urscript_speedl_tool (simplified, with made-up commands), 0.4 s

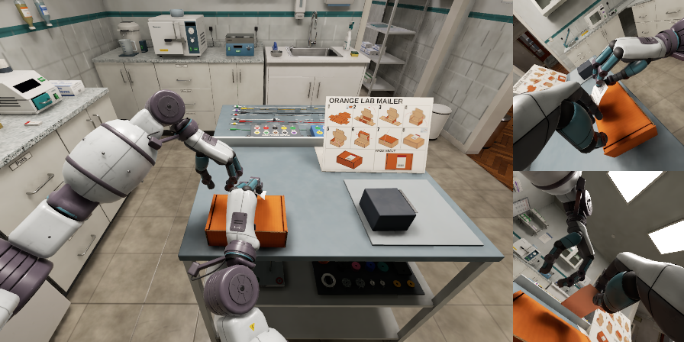R -10 438 455, 27 42 86, -1 -90 44, 0, tips 22 54 152, 29 70 153, 6 69 154. L -108 456 521, 1 100 0, -100 1 2, 30, tips 21 -33 153, 29 -83 154, 6 -83 154. Base. Head 0 38. Camera 1456, 0 62 79, 100 0 0

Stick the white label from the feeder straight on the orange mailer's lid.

right: speedl(in_tool([-0.003, -0.043, 0.018, 0.01, 0.00, 0.06]), a=5)
right: rq_move(255)
right: set_thumb([0.000, 0.000, 0.000])
right: set_index([0.000, 0.000, 0.000])
right: set_middle([0.000, 0.000, 0.000])
left: speedl(in_tool([0.000, 0.000, 0.000, 0.00, 0.00, 0.00]), a=5)
left: rq_move(190)
left: set_thumb([0.000, 0.000, 0.000])
left: set_index([0.000, 0.000, 0.000])
left: set_middle([0.000, 0.000, 0.000])
set_base([0.000, 0.000, 0.000])
set_head([0.00, 0.00])
